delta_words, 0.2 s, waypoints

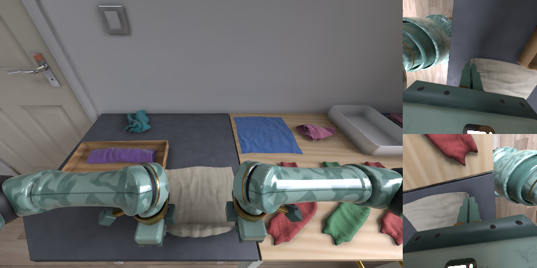R 101 464 154, 0 100 1, 1 1 -100, 2. L -103 464 145, 0 100 -1, 0 1 100, 2. Base. Head 0 42. Camera 502, 0 67 74, 100 0 0

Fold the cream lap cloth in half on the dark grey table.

R up 15 away 9 tipnear 1 close 2 L up 13 away 9 tipnear 1 open 2 B500500500
